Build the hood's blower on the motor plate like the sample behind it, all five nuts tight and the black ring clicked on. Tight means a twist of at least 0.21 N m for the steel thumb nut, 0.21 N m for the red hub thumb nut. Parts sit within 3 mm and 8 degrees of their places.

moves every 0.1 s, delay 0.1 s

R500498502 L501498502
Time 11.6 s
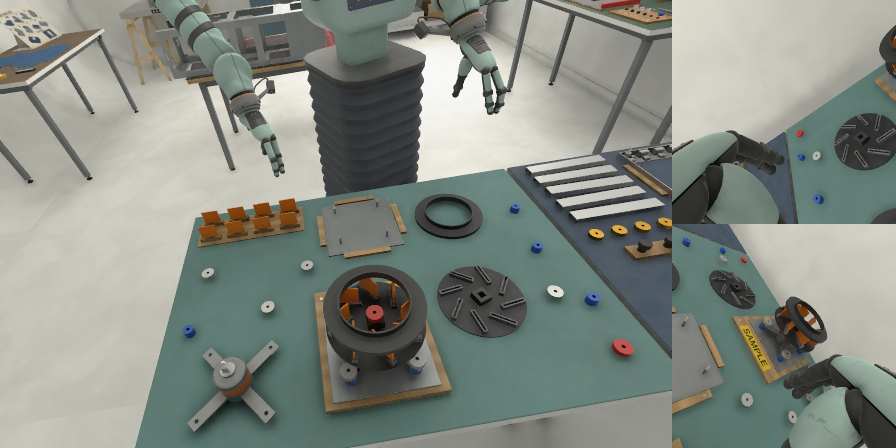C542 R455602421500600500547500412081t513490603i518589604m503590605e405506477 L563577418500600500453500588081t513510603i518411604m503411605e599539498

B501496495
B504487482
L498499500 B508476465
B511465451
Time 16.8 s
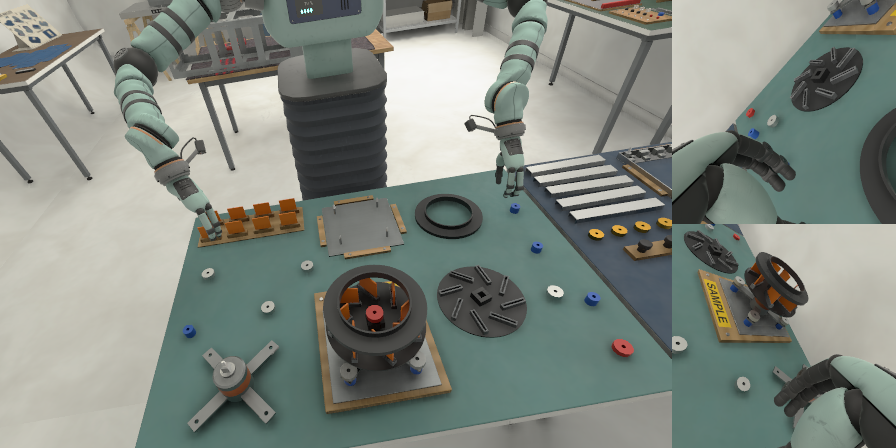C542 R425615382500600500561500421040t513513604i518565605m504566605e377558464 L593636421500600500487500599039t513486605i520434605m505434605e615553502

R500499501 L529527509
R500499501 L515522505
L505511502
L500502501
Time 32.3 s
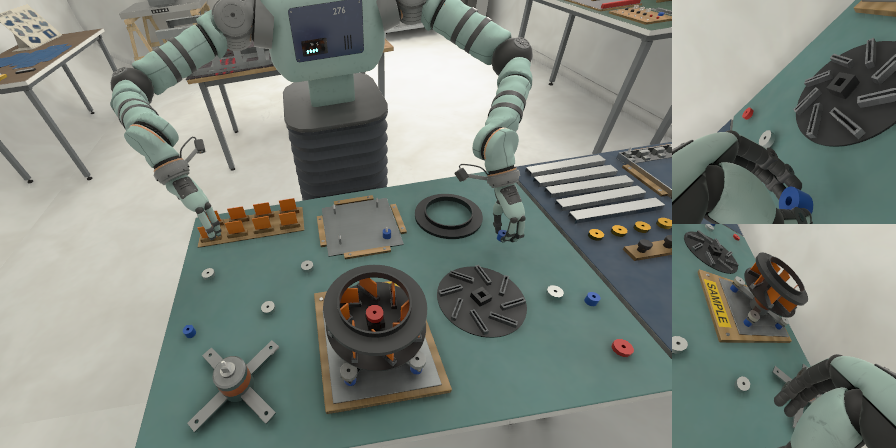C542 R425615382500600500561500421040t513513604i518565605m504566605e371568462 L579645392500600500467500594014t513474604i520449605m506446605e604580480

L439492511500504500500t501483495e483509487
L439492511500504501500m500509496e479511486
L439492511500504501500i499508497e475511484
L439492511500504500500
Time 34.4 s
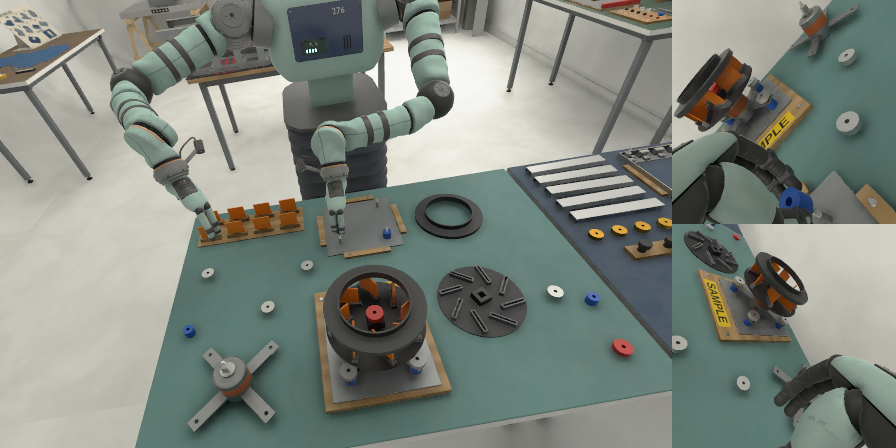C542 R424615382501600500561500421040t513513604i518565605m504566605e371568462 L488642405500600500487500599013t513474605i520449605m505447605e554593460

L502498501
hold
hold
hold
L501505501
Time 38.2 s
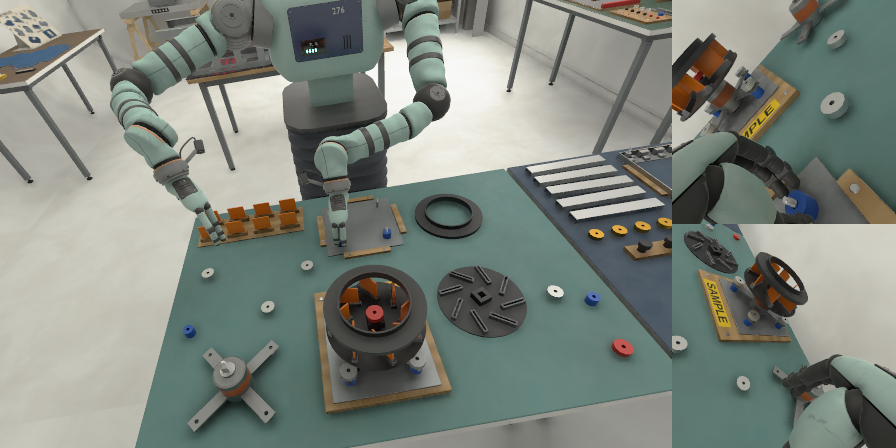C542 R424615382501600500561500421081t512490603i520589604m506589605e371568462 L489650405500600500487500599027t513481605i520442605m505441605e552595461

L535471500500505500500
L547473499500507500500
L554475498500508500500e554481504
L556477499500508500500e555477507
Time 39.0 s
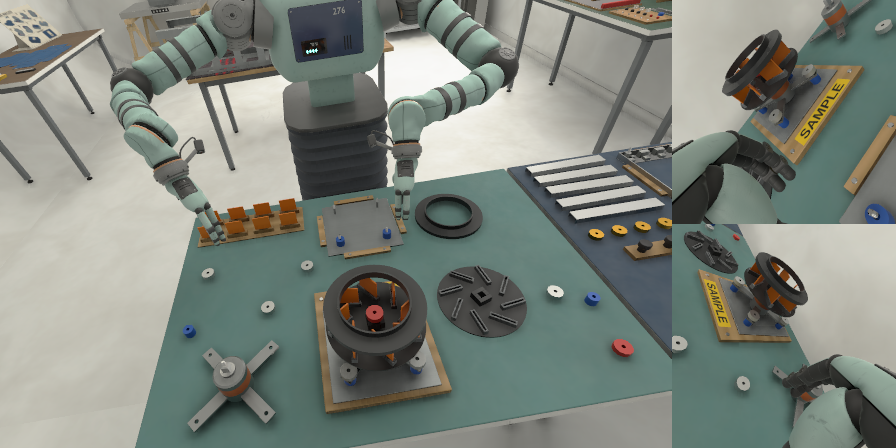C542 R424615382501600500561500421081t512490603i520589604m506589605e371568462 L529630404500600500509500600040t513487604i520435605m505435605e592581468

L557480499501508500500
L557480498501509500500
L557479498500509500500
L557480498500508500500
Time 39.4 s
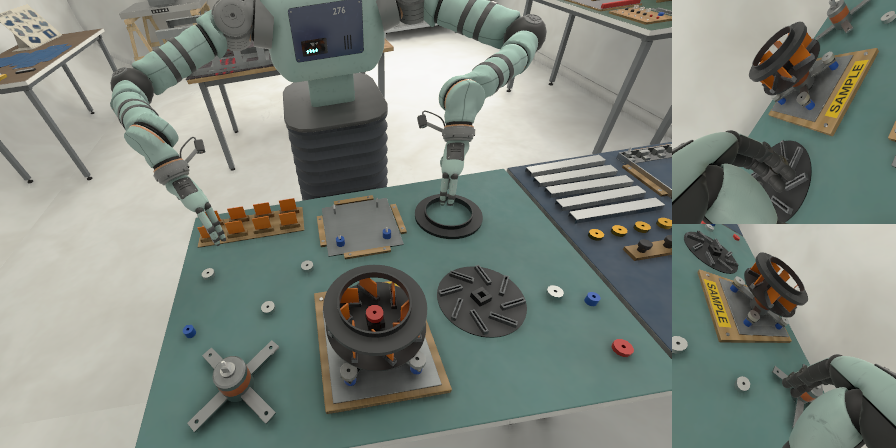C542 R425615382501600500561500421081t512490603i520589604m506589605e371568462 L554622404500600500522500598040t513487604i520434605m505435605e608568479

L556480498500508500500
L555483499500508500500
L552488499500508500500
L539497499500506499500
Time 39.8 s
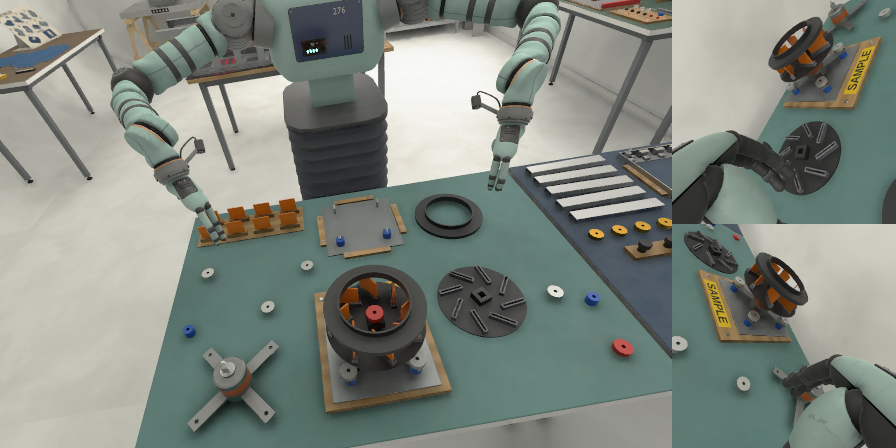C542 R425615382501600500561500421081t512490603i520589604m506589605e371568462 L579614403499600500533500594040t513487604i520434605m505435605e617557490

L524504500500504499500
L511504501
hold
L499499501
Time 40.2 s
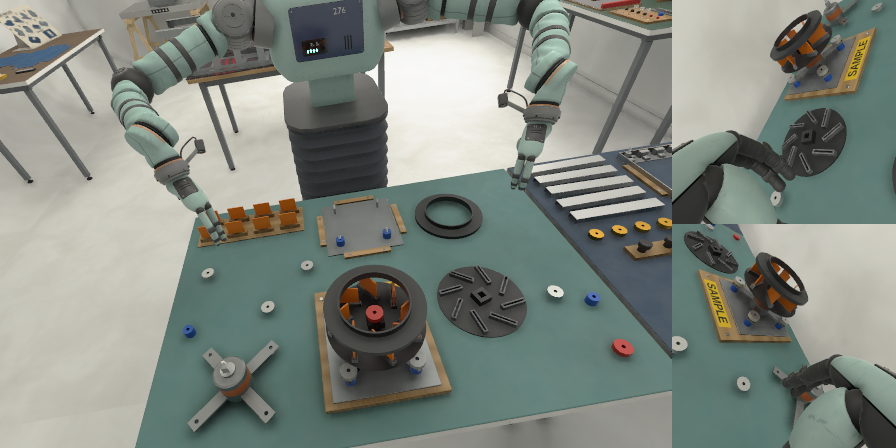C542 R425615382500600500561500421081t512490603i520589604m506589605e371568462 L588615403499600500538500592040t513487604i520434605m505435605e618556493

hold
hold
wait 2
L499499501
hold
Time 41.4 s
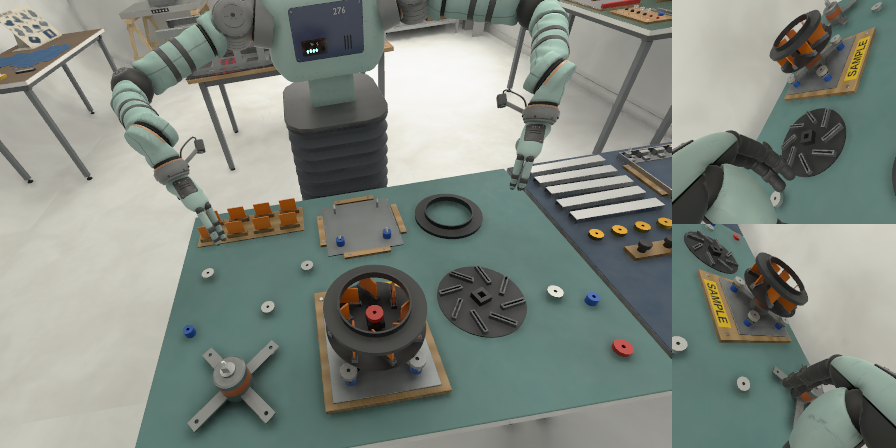C542 R425615382500600500561500421081t512490603i520589604m506589605e371568462 L588615403500600500538500592040t513487604i520434605m505435605e618556493

Re498506498 L500497501e502505499
R500498501e497507497 Le502507499
Re497506497 Le503506500
Re497508497 Le503508499
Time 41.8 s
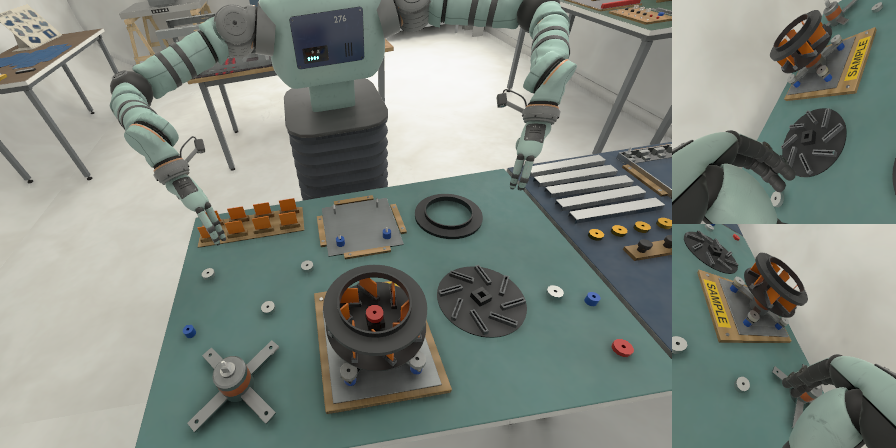C542 R425614382500600500561500421081t512490603i520589604m506589605e370569462 L588615403500600500538500593040t513487604i520434605m505435605e619558493

Re497508497 Le503509499
Re497508496 Le503510499
Re497509496 Le503510499
R500498501500500500500e497510496 Le503511499
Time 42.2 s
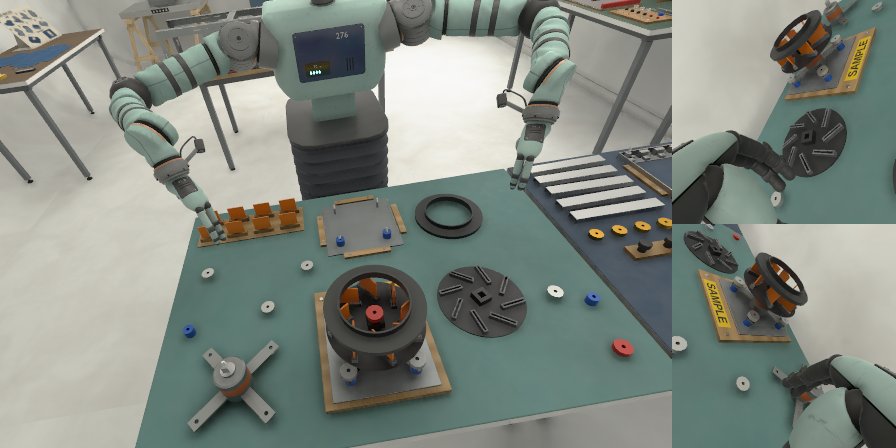C542 R425614382500600500561500421081t512490603i520589604m506589605e368572461 L588615403500600500538500593040t513487604i520434605m505435605e620562493

Re498509496 Le502511499
Re498509496 Le502510499
Re498508496 L500498501e501509498
R500499502e499508496 Le501510498
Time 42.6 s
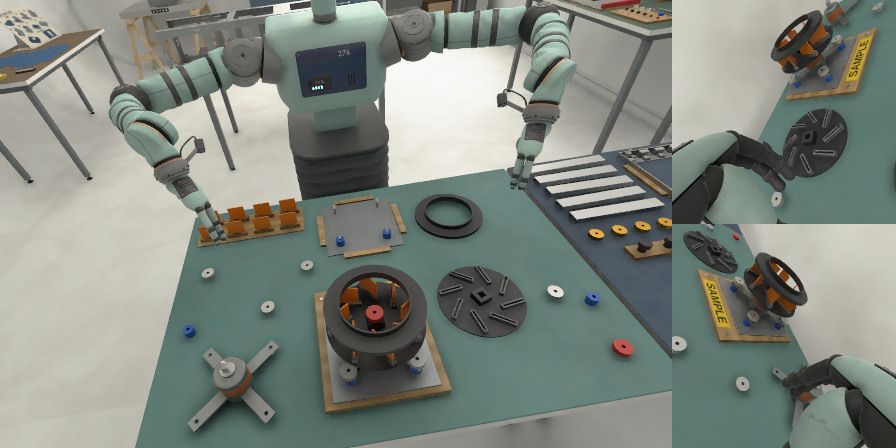C542 R425614382500600500561500421081t512490603i520589604m506589605e367576459 L588615403500600500538500593040t513487604i520434605m505435605e622566493

R500498501e500506497 Le501508498
R500499501e500505497 L500499501e500506498
Re500505497 Le499505499
hold
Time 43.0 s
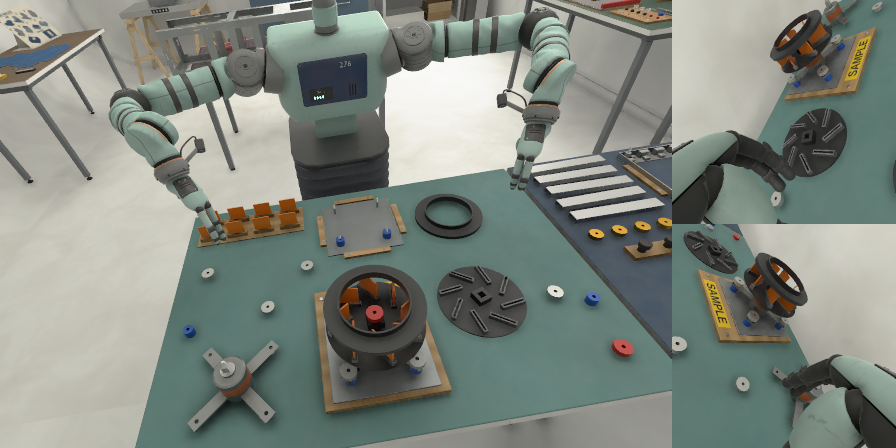C542 R425614382500600500561500421081t512490603i520589604m506589605e366578459 L588615403500600500538500593040t513487604i520434605m505435605e622569493

R500499501
hold
hold
hold
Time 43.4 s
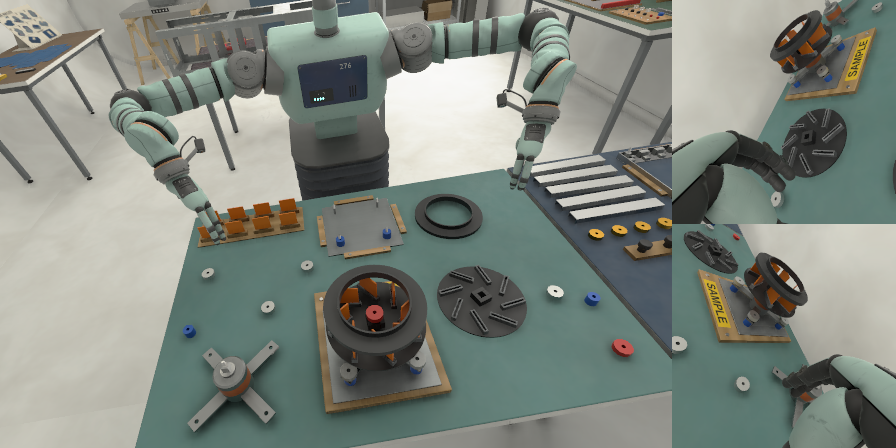C542 R425614382500600500561500421081t512490603i520589604m506589605e366579459 L588615403500600500538500592040t513487604i520434605m505435605e622569493

R496506492500504500500t500506501i500499500m500498500
R490514482500508500500t500512501i500493501m500492500
R484523470500513500500t500516501i500488501m500488500
R480530461500518500500t500513500i500487500m500488500
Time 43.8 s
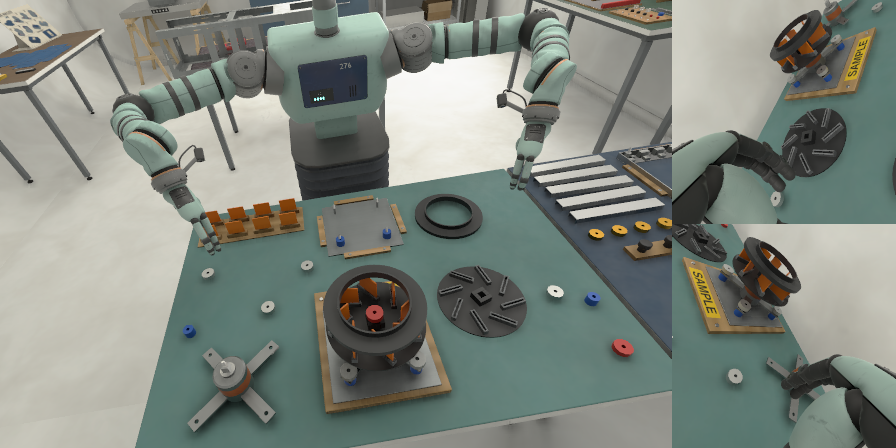C542 R422619376500600500554500416075t513497604i520584605m505585605e367581457 L588615403500600500538500593040t513487604i520434605m505435605e622569493

R477533456500520501500t500512500i500489500m500488500
R477535455499520501500t500507500i500489500m500488500
R478537458499519501500t500509500i500497500m500497500
R480538463499517501500t502527494i499488499m500489498
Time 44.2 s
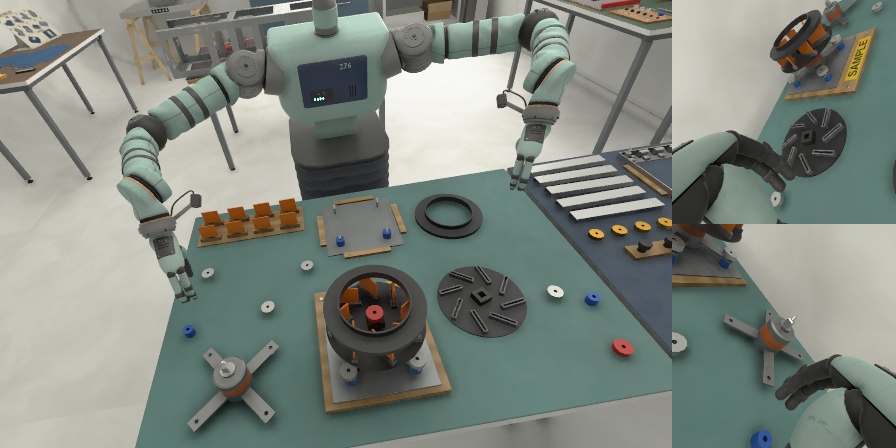C542 R413634357501600501528501404047t513510604i520570605m505570605e375591448 L588615403500600500538500592040t513487604i520434605m505435605e622569493

R487533475499512501500t500502500i500497500m500497500
R493525488499507501500t501514497i500490499m500490498
R497513497t499488502i501501500m500500501
Ri501502500m500501501
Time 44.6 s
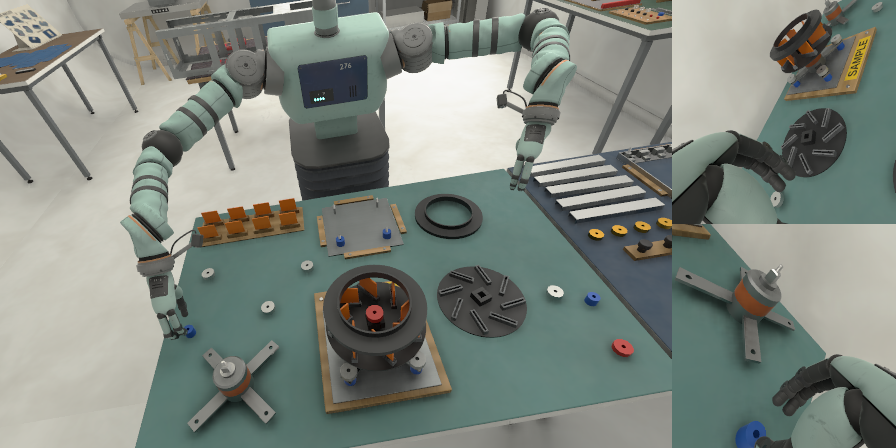C542 R408647347500600501513501401027t513524603i519562605m505563604e384598441 L588615403500600500538500592040t513487604i520434605m505435605e622569493

hold
hold
R500504501t500503500i500497500m500497500
R500510501t500506500i500495500m500495500
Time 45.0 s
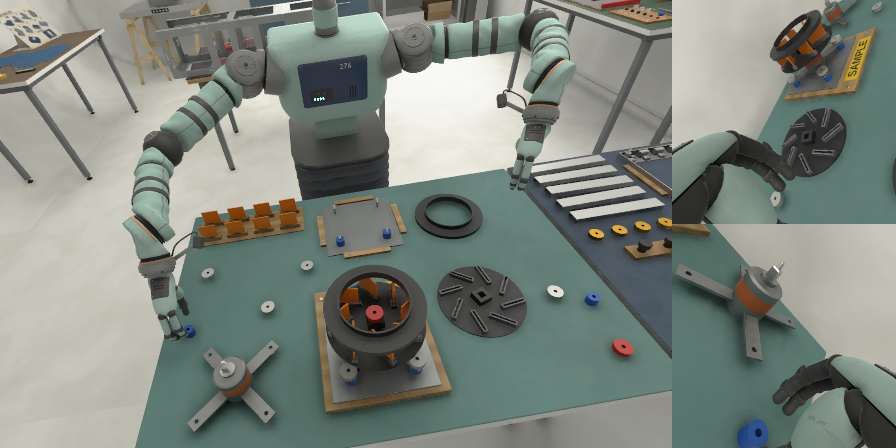C542 R408648347500600500513500401039t512514604i520566605m506565605e384599441 L588615403500600500538500593040t513487604i520434605m505435605e622569493

R500512501499500500500m500495500
R500511501t500505500i500495500m500495500
R500508501t500504500i500495500m500495500
R500505501t500504500m500495500
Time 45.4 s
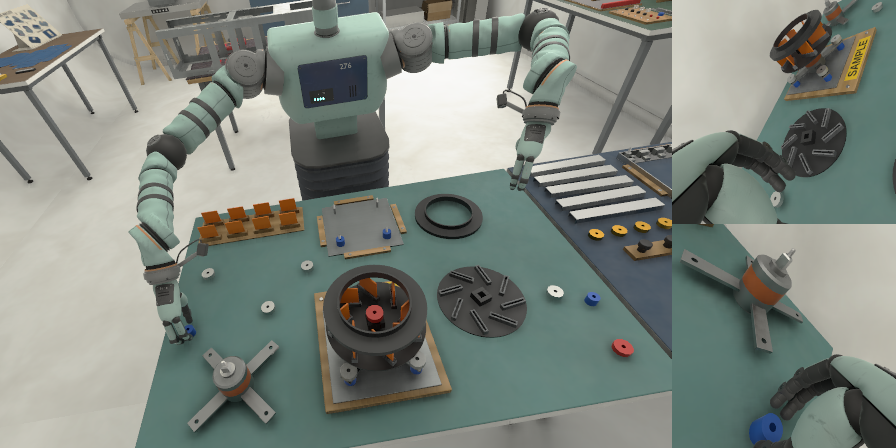C542 R408653347500600500513500401027t513520604i520560605m505560605e385601441 L588615403500600500538500592040t513487604i520434605m505435605e622569493

R500502501t500504500i500495500m500495500
Rt500504500i500495500m500495500
Rt500504500m500495500
Rt500502500i500495500m500495500
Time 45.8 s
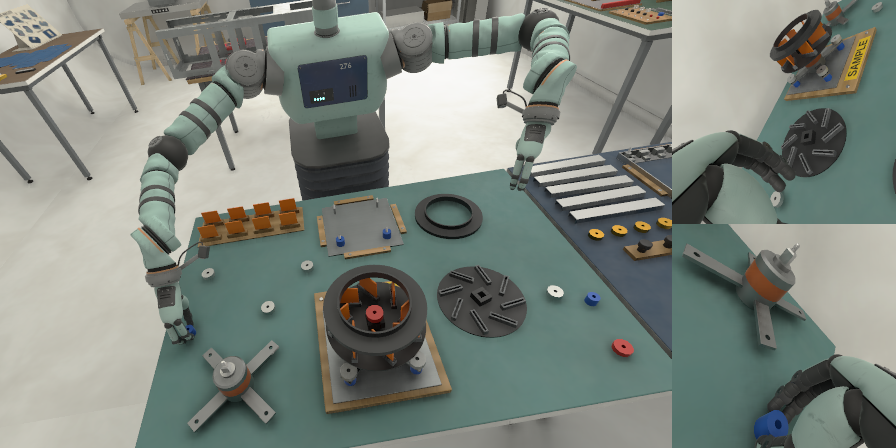C542 R408655347500600500513500401018t513524605i520554605m505554606e386602441 L588615403500600500538500592040t513487604i520434605m505435605e622569493

R501497502t500502499i500499500m500498499
R504490506500498500500t501509497i499497499m500496498
R509482511500494500500t502516495i499495498m499494497
R521480524500486500500t502517495i498493498m499493497
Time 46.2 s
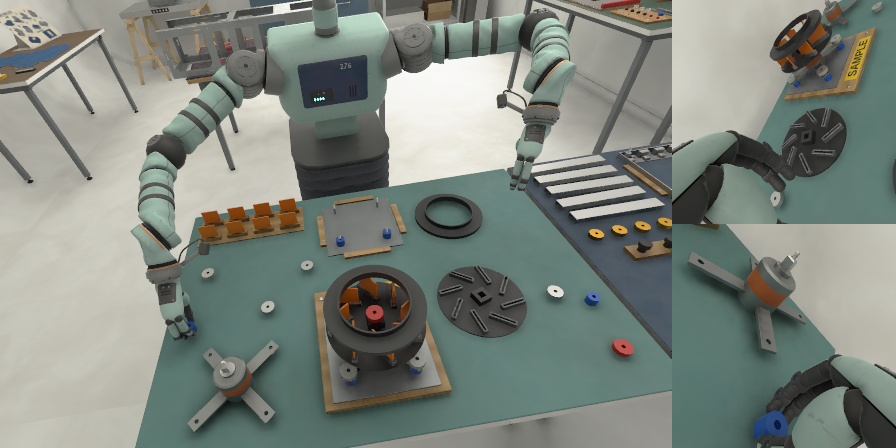C542 R410652348500600500515500401015t513525604i520553605m506552605e385602442 L588616403500600500538500592040t513487604i520434605m505435605e622569493

R533482537500479500500t501516495i499492497
R540485544500475500500m500492496
R542488547501473500500
R543491548501472499500
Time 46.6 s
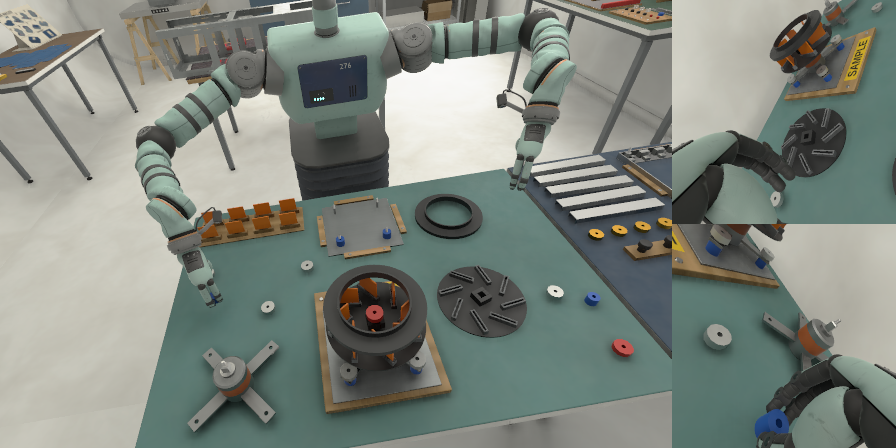C542 R424645365499600499546499411013t513526604i521552605m505552605e377599448 L588615403500600500538500592040t513487604i520434605m505435605e622569493

R544492548501472499500
R544492548501472499500
R544492548501471499500
R544492548501471499500
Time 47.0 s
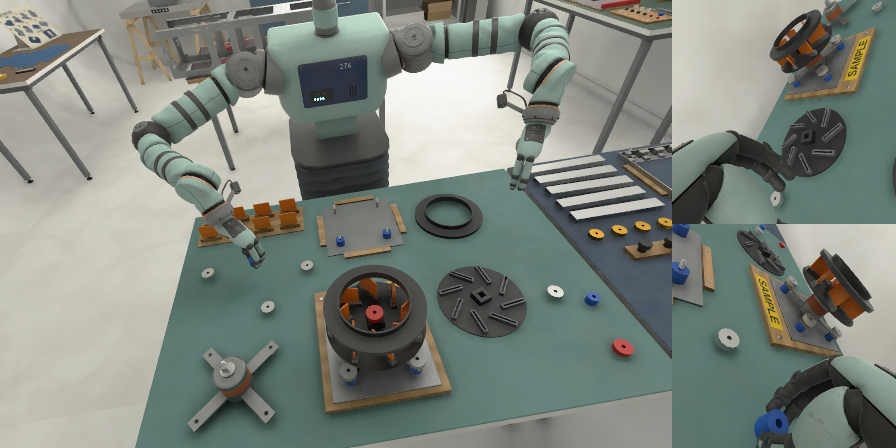C542 R442642386499600499578500437013t513526604i521552605m505552605e373597453 L588616403500600500538500592040t513487604i520434605m505435605e622569493

R544492548501472499500
R544492548501472500500
R544491548501472500500
R544492548501472499500
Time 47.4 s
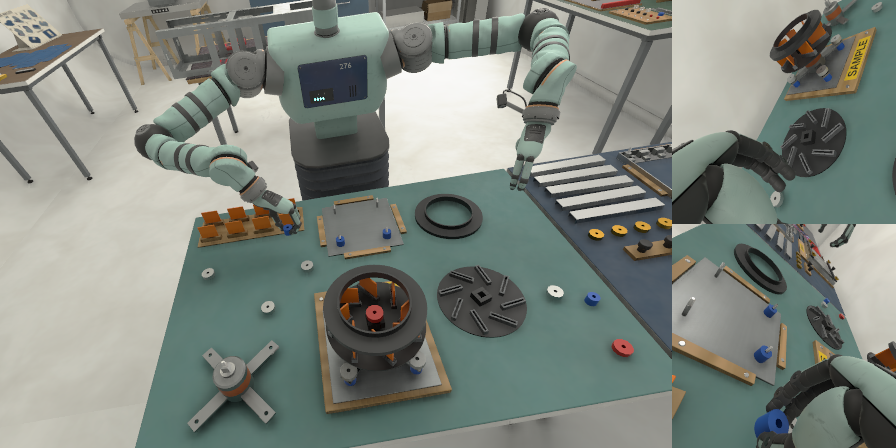C542 R460639407499600499597500474013t513526604i521552605m505552605e375598450 L588615403500600500538500593040t513487604i520434605m505435605e622569493

R544493548501471499500
R543495546501472499500
R540499543500475500500
R529506532500481500500
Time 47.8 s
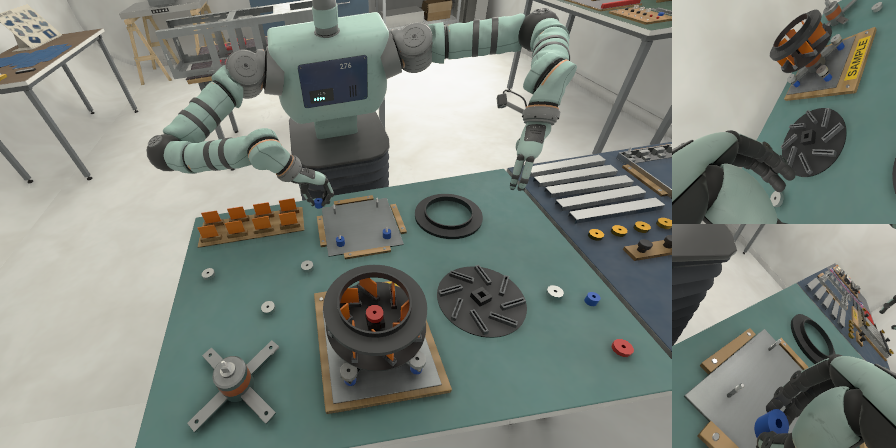C542 R479638427500600500599500515013t513526604i521552605m505552605e385602442 L588616403500600500538500593040t513487604i520434605m505435605e622569493

R517510519501489499500
R507508509501495499500
R501503504
hold
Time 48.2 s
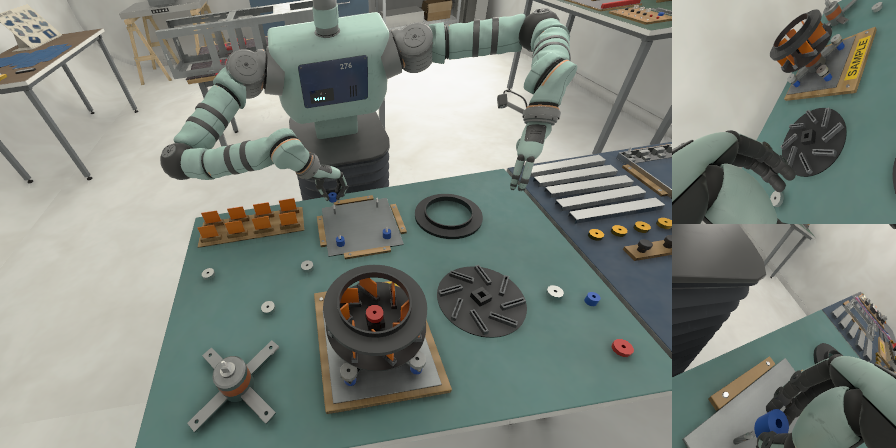C542 R485642434500600500595500530013t513526604i521552605m505552605e393607438 L588616403500600500538500592040t513487604i520434605m505435605e622569493

R500499501
hold
hold
R499505501
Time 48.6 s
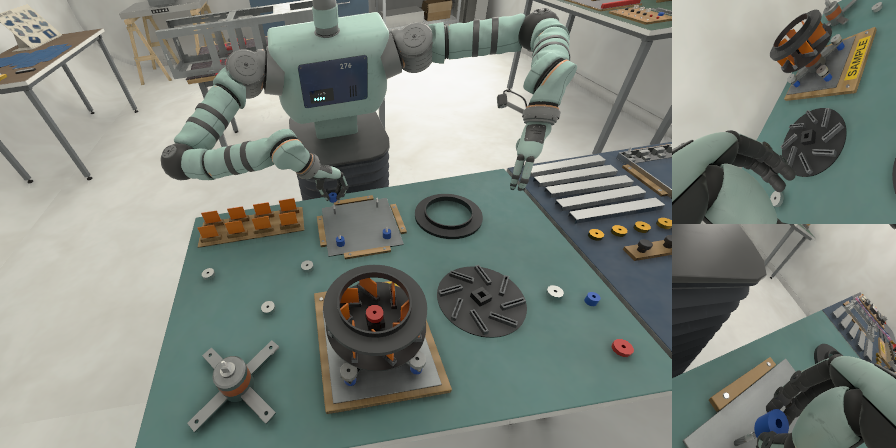C542 R485642435500600500595500530013t513526604i521552605m505552605e393607438 L588616403500600500538500593040t513487604i520434605m505435605e622569493

R499511501
R499512501
R499509501499500500500
R499505501
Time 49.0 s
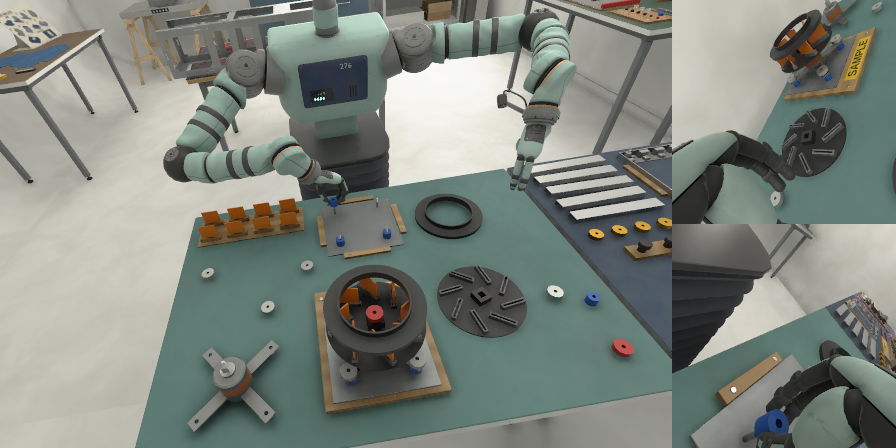C542 R485646435500600500595500530013t513526604i521552605m505552605e393610439 L588616403500600500538500592040t513487604i520434605m505435605e622569493

hold
hold
hold
R499505501
R499512501
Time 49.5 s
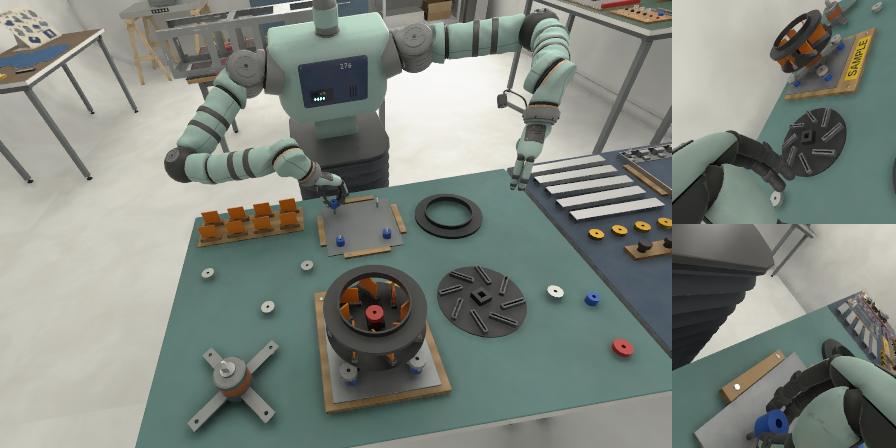C542 R485647435500600500595500530013t513526604i521552605m505552605e393610440 L588616403500600500538500592040t513487604i520434605m505435605e622569493

R499514500
R499512500
R500507501
hold
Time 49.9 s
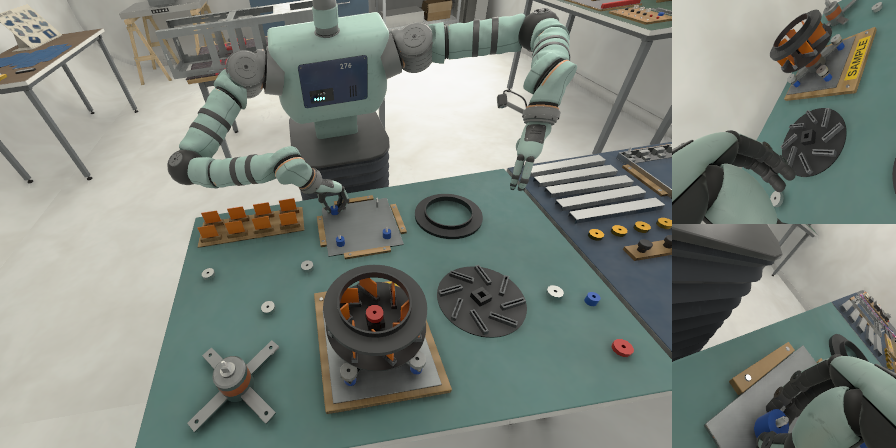C542 R485653434500600500595500530013t513526604i521552605m505552605e393614442 L588616403500600500538500592040t513487604i520434605m505435605e622569493

R499499501
hold
Rt500511497i498494499m500494498
Rt500504499i499498499m500498499
Rt500499500i500501500m500501500
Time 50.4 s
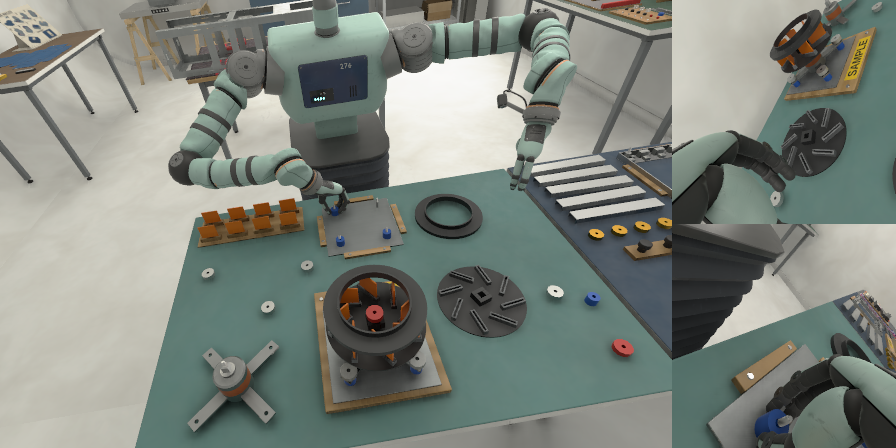C542 R485654434500600500595500530014t513526604i520553605m505552605e393614442 L588616403500600500538500592040t513487604i520434605m505435605e622569493

Rt500499500
Rt500498500i500502500m500502500
R499498501t500498500i500502500m500503500
R499495501t500494500i500506500m500507500
R499486501t500489500i500512500m500512500
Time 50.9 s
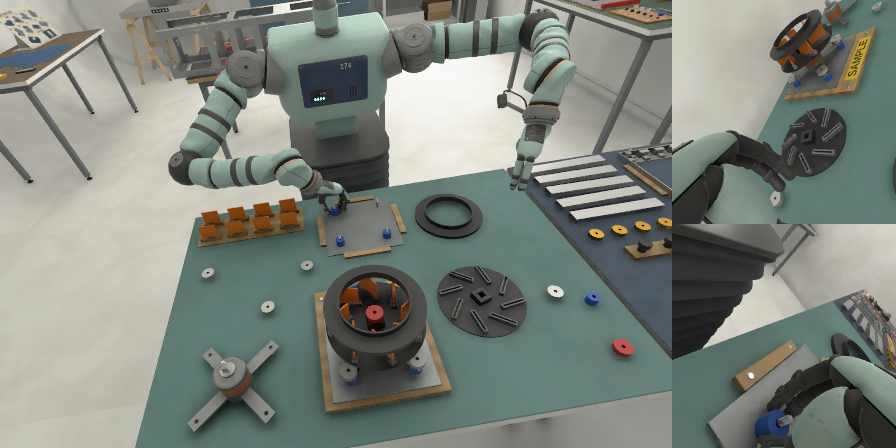C542 R485654434500600500595500530019t513523604i521555605m505555605e393614442 L588616403500600500538500592040t513487604i520434605m505435605e622569493

R499474500t500484500i500516500m500516500e500489493
R496458498500502500500t500482500i499518500m500518500
R491448494500505500500t500481500i499519500m500518500
R483446487500509500500t500486500m500513500
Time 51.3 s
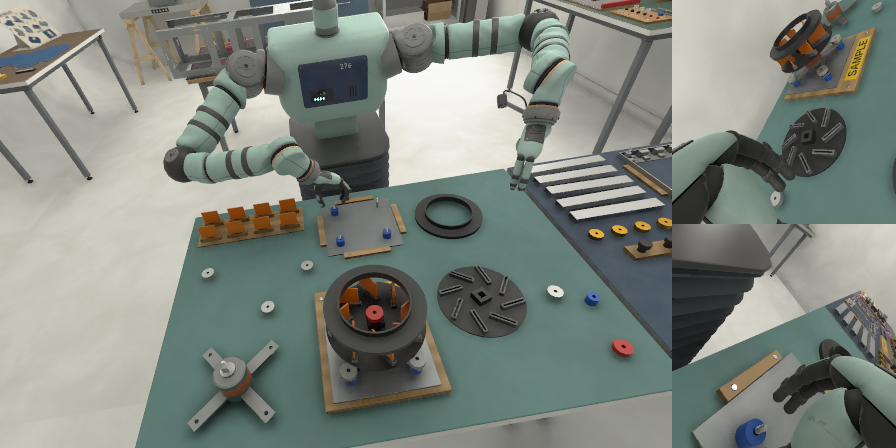C542 R484643434500600499596500528049t513509605i521570605m505571605e392608439 L588616403500600500538500592040t513487604i520434605m505435605e622569493

R474451480501514500500
R464464472501520500500
R457476467500524500500
R453485464500526500500
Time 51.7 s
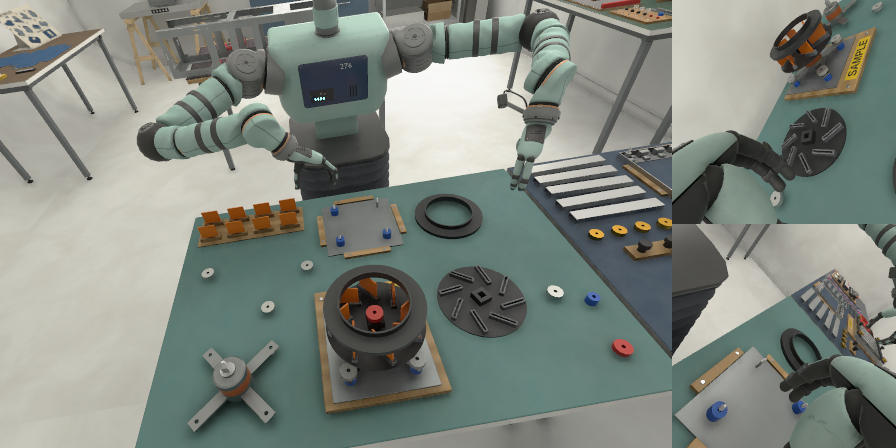C542 R474623425500600500600500508075t513495605i520583605m505583605e382591441 L588616403500600500538500592040t513487604i520434605m505435605e622569493

R453491462500526500500
R453494462500526500500
R452495462499526500500
R452495462499527501500
